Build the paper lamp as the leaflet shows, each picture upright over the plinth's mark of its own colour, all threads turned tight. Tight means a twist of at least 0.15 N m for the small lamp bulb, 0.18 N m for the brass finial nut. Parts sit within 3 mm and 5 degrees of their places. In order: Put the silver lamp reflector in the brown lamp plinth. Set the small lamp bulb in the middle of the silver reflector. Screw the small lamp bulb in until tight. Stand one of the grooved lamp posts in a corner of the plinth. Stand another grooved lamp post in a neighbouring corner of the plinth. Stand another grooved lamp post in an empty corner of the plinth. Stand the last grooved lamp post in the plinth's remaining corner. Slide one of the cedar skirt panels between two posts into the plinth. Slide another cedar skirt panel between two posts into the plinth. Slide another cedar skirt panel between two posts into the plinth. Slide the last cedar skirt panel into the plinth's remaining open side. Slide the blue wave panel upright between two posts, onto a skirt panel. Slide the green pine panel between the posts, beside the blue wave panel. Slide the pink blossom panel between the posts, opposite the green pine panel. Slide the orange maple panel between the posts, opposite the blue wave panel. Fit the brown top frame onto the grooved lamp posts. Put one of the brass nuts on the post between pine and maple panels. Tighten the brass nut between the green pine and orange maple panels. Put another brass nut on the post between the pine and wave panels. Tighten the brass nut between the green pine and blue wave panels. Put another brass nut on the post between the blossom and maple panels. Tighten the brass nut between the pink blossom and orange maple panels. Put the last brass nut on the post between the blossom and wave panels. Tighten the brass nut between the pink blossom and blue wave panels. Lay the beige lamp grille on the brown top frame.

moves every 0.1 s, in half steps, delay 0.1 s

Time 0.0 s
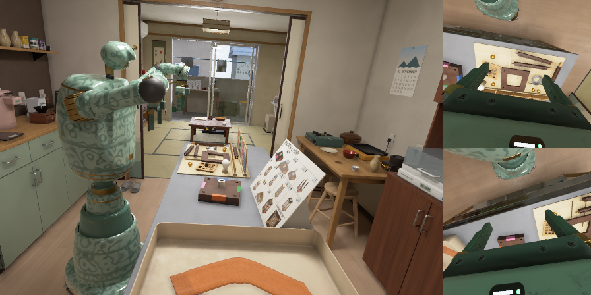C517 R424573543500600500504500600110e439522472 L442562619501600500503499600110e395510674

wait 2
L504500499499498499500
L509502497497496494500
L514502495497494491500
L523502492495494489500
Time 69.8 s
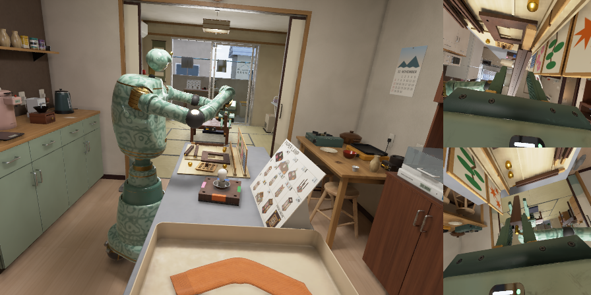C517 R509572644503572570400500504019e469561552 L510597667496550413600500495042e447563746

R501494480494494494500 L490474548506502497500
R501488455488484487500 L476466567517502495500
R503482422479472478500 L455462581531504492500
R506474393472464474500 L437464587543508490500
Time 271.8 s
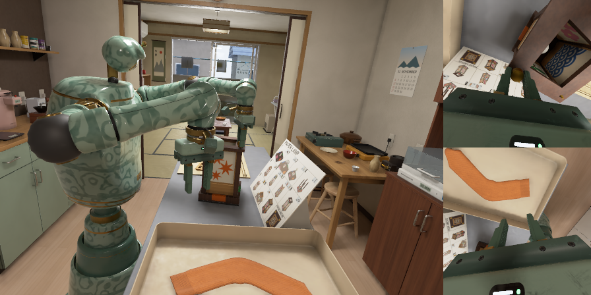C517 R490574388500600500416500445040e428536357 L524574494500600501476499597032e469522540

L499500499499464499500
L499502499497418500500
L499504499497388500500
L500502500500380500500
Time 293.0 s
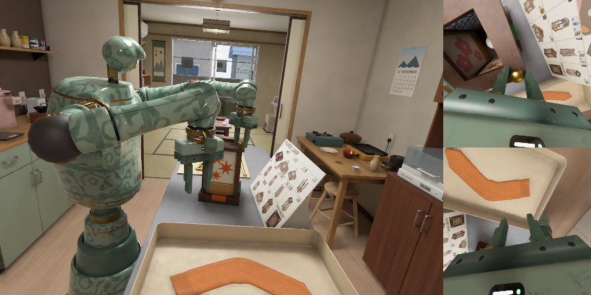C517 R490574388500600500416500445040e427535357 L524575494499600501588501453033e470526541

L497500500500378500500
L499498501500380500500
L500498500501384501484
L499498499501418501500
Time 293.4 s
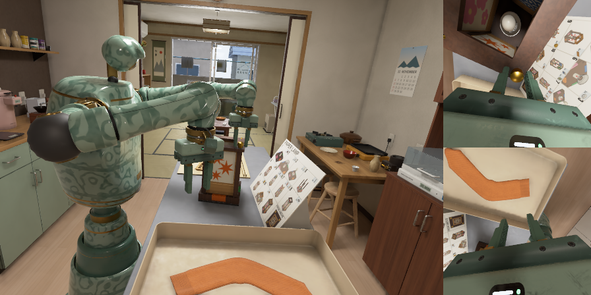C517 R490574388500600500416500445040e427535357 L524575494499600500596500527033e470527542

L497500500500464500500
hold
L499500501499504501500
L500500500500538500500
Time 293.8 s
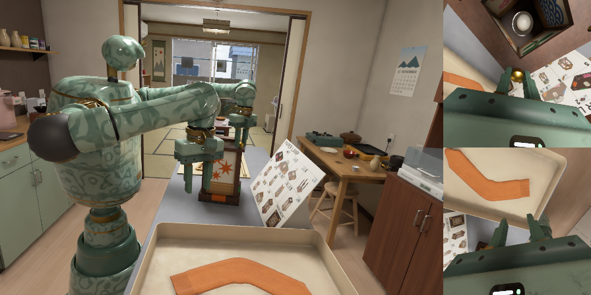C517 R490574388500600500416500445040e427535357 L524575494500600500580500560024e471528542

L499500499500580500490
L500500500500606500500
L500500500499612499500
L499500501499610499500
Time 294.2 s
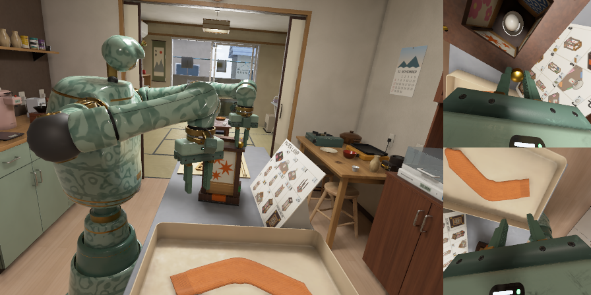C517 R490574388500600500416500445040e427535357 L524575494499600501599501516024e470527541

L499500501499612499500
L500500500500612500500
L501502499500612500500
L500502500499612499500
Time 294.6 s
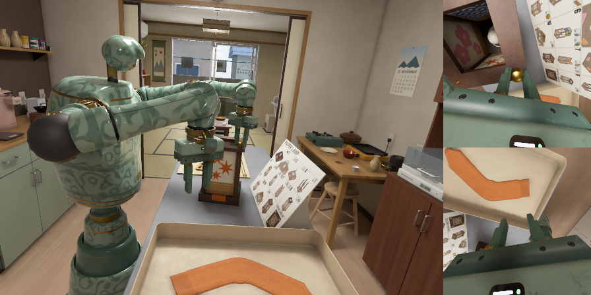C517 R490574388500600500416500445040e427535357 L524575494499600501580502440024e470525540

L500502500499614499500
L501502501499612499500
L501502499499610499500
L501502499499614499500
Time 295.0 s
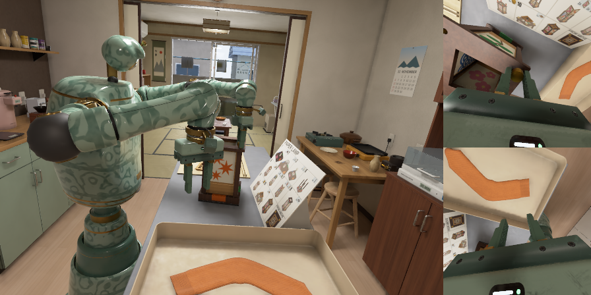C517 R490574388500600500416500445040e427535357 L524575494500600502513502401024e469524540

L500502500499614499500
L500502500497614500500
L500502500497610500500
L500502500499612499500
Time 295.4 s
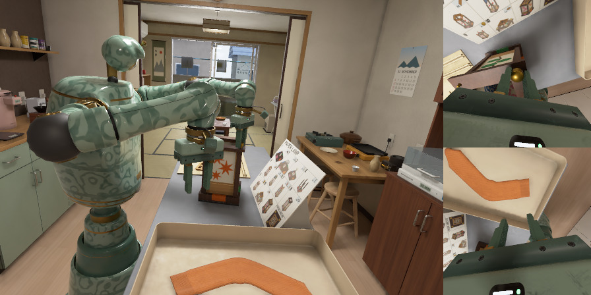C517 R490574388500600500416500445040e427535357 L524575494501600502437502423024e469523541

L499502499499612499500
L500502500500612500500
L501502499500612500500
L500502500499594499500
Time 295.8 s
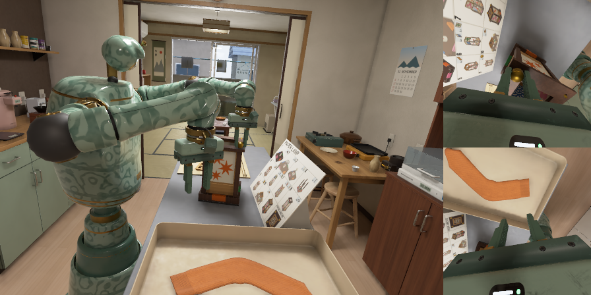C517 R490574388500600500416500445040e427535357 L524575494501600501400501492024e469522541

L499502499499572499500
L500502500499562499500
L499502499500558500500
L499502499499558499500
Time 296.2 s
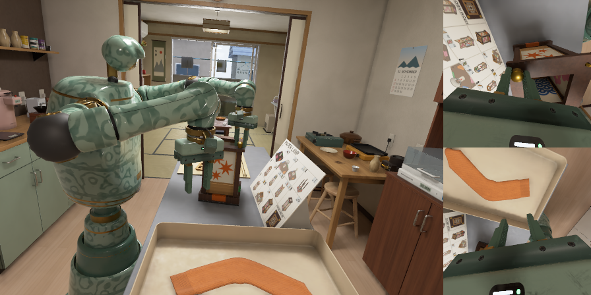C517 R490574388500600500416500445040e427535357 L524575494501600500412501548024e469522541

L499502499499558499500
L499502499499542499500
L500502500500520500500
hold
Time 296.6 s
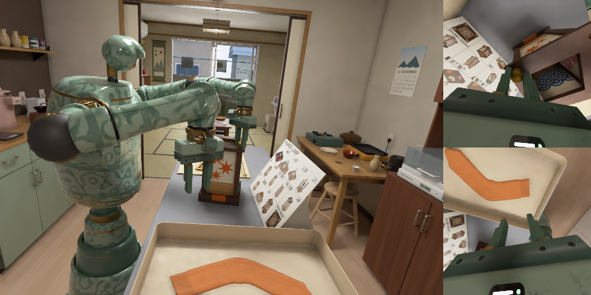C517 R490574388500600500416500445040e427535357 L524575494501600500435501576024e469521541

hold
L500502500500500500515
hold
hold
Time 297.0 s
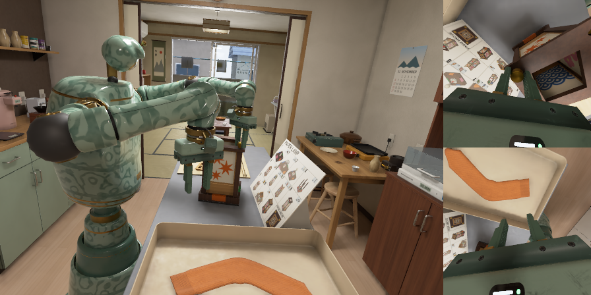C517 R490574388500600500416500445040e427535357 L524575494501600500437500578039e469522541

L497494500500498500500
L497490500500494500500
L498474504500478500500
L500460508500460500500
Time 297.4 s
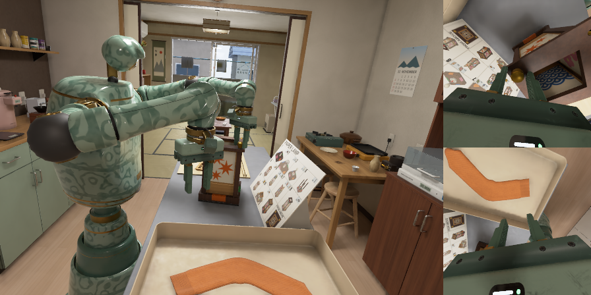C517 R490574388500600500416500445040e427535357 L524574493501600500436500577039e469521541

L495454530500454500500
L490460556500456500500e496476559
L488478592500466500500e497486596
L486498616499478501500e490492620
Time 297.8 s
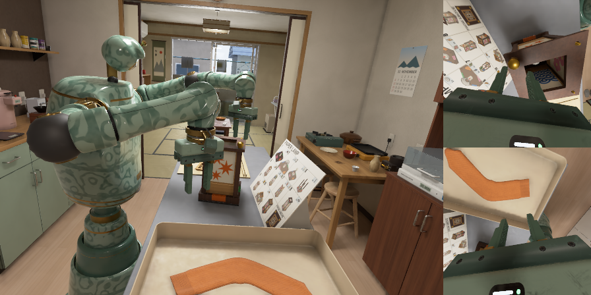C517 R490574388500600500416500445040e427535357 L523566499501600500416501554039e468516546

L484512625499486501500
L482518627501488501500
L482526627501490501500
L484536623501490501500
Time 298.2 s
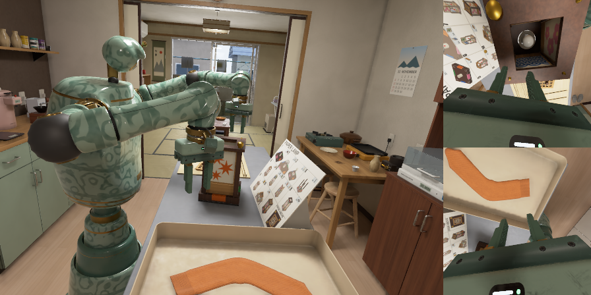C517 R490574388500600500416500445040e427536357 L520568524501600500409501542039e464516571

L486554613500490503500
L486572601500490503500
L486586593501492501500
L489592587500492500500
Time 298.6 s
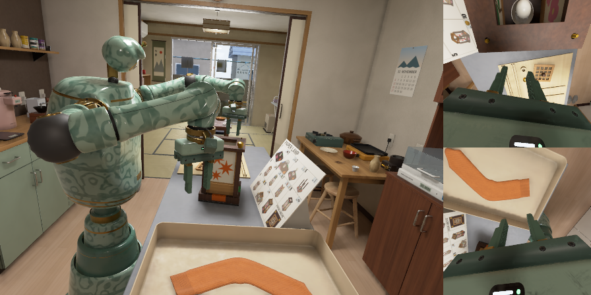C517 R490574388500600500416500445040e427536357 L517579548500600500407500536039e458521590

L488596586500492500500
L488596586500492500500
L489594585500492500500
L489596587500490500500
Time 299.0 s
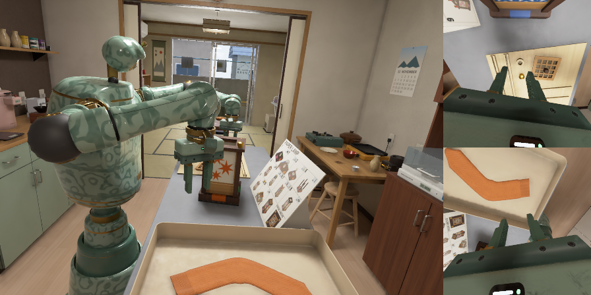C517 R490574388500600500416500445040e427536357 L515599566500600500405500531039e452532602

L491594586501490499500
L491586578501492499500
L491568563
L493546545500496500500
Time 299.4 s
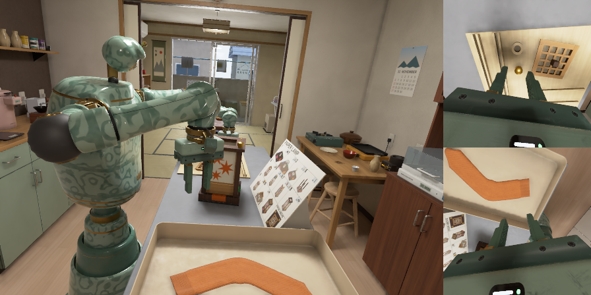C517 R490574388500600500416500445040e427536357 L513618584500600500403500525039e448542608

L497522523
L498508507
hold
hold
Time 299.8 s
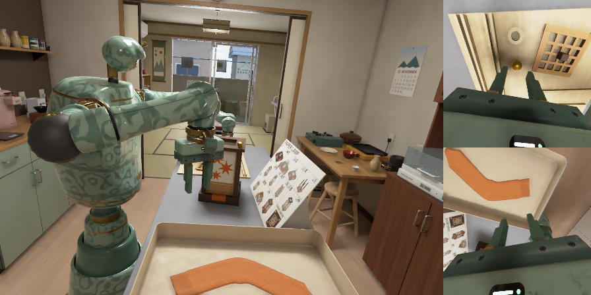C517 R490574388500600500416500445040e427536357 L512625590500600500403500523039e446545609

L500512500501502499500
L501528501503504497500
L500546503504506499500
L500554503503506500500
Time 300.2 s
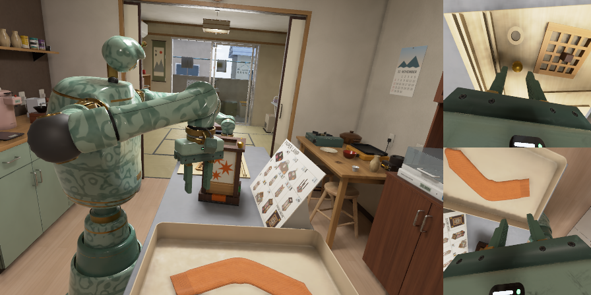C517 R490574388500600500416500445040e428536357 L512629590501600501403500525039e447547609

L500546500
L500530500
L499514499
hold
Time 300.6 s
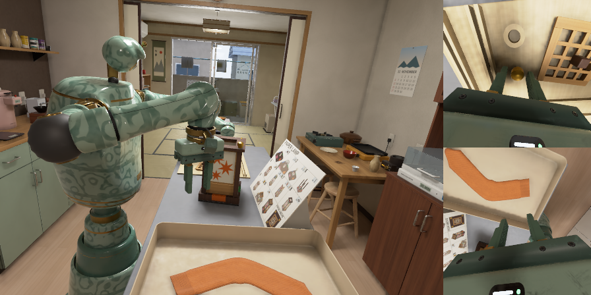C517 R490574388500600500416500445040e428536357 L512637590500600502404500527039e448551607

hold
hold
L499500501501500499478
hold
L500498500500500500500
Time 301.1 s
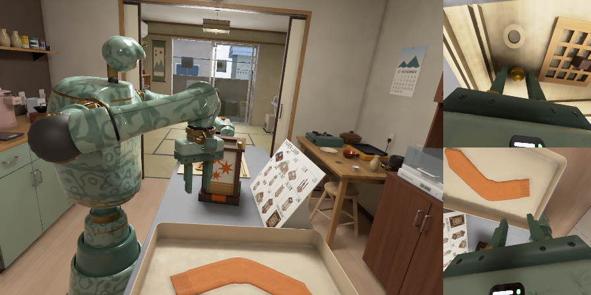C517 R490574388500600500416500445040e428536357 L512637590501600502404500527025e448552607

hold
hold
L499498501500500500490
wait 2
L499500499
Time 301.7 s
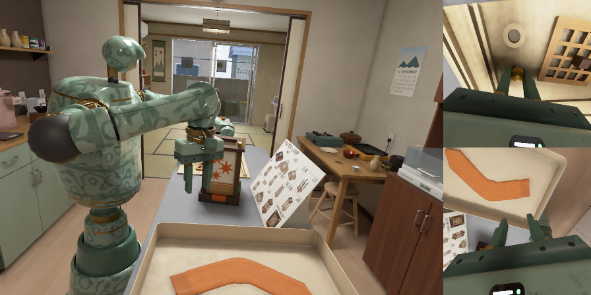C517 R490574388500600500416500445040e428536357 L512637590501600502404500527024e448551607

L499498499
L499488499
L499474496500494500500
L502456487499478501500
L505440479499460501500
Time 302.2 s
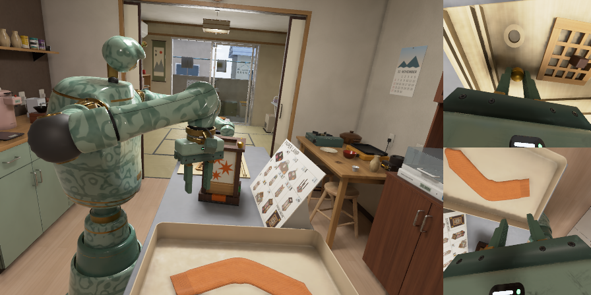C517 R490574388500600500416500445040e428536357 L512635590501600502403500526024e448550607

L506436469500436500500
L507438461500418500500
L510440455499410501500
L511438454497406500500
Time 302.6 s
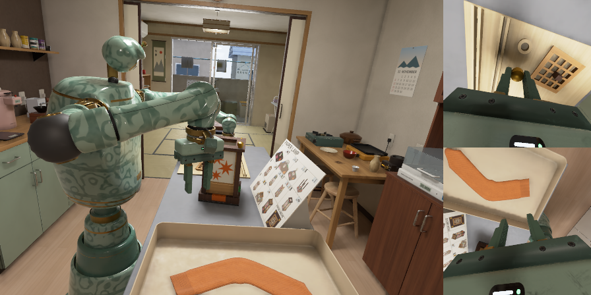C517 R490574388500600500416500445040e428536357 L514623584500600502401501483024e449545607

L511440454500404500500
L510440455500404500500
L510440452500404500500
L511440454500404500500
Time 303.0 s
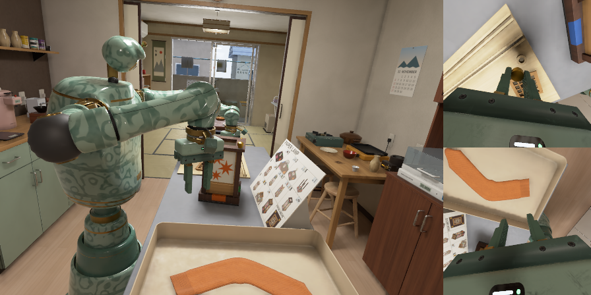C517 R490574388500600500416500445040e428536357 L516610574500600502435501424024e452541604

L511440454499404501500
L510442455499404501500
L511440454500402500500
L510440452500402500500
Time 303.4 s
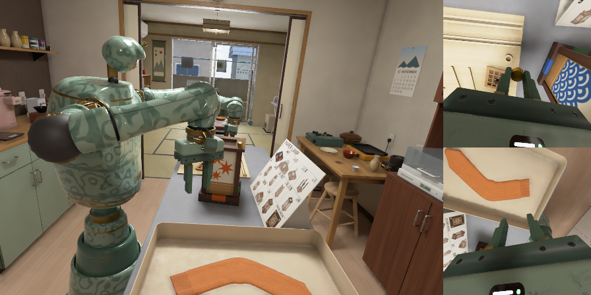C517 R490574388500600500416500445040e428536357 L519598565500600501498501400024e455537599

L508442454500404500500
L510440455500404500500
L510442455499404501500
L511440454499404501500
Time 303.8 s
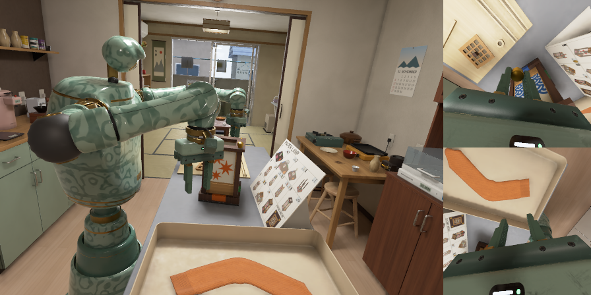C517 R490574388500600500416500445040e428536357 L521586555500600501564501423024e459533593

L511442454500404500500
L511442454500404500500
L510448455500406500500
L510458455500404503500
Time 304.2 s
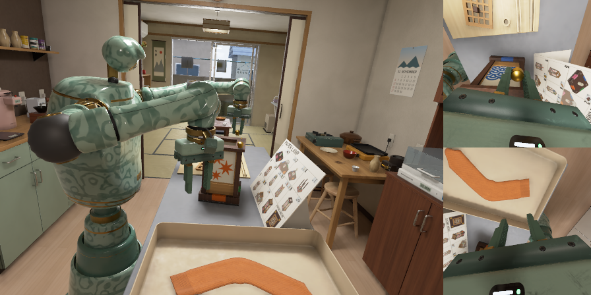C517 R490574388500600500416500445040e428536357 L523574545500600500598500482024e463528584

L510470452499404501500
L511480454500406500500
L510488455500408500500
L508492459500414500500
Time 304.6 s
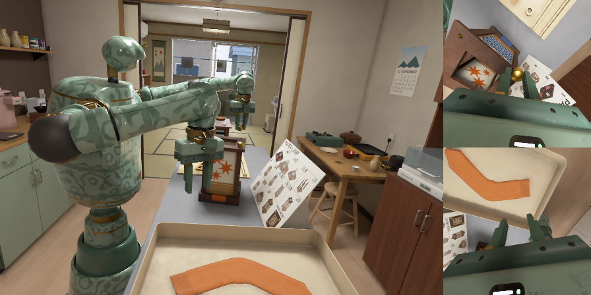C517 R490574388500600500416500445040e428536357 L526567535500600500587500549024e467526575

L506496469500434500500
L503496480500456500500
L502498493500478500500
L500498497
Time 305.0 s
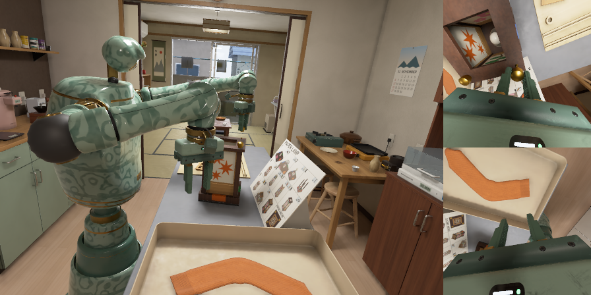C517 R490574388500600500416500445040e428536357 L527566528500600501554500584024e469526568

hold
hold
L499504501500490500500
L499510501500476500500
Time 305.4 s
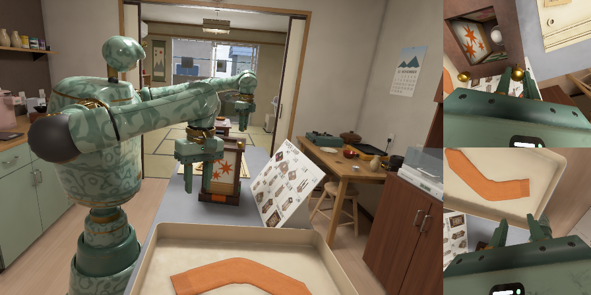C517 R490574388500600500416500445040e428536357 L528566528500600500551500586024e469526567

L499516501500466500500
L499520501501462499500
L499520501501470499500
L499512501500484500500
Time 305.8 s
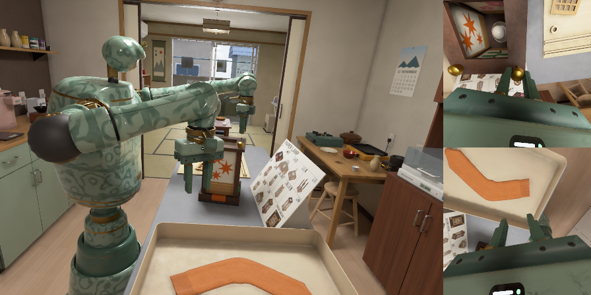C517 R490574388500600500416500445040e427536357 L528569528500600501531499595024e469529568

L499504501
L499502501500498500500
hold
hold
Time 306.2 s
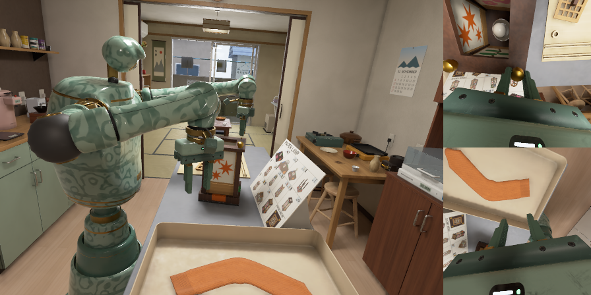C517 R490574388500600500416500445040e427536357 L528571528500600501524499597024e469530569

hold
L499500499
L499502499500498500500
L500506500
L500506500
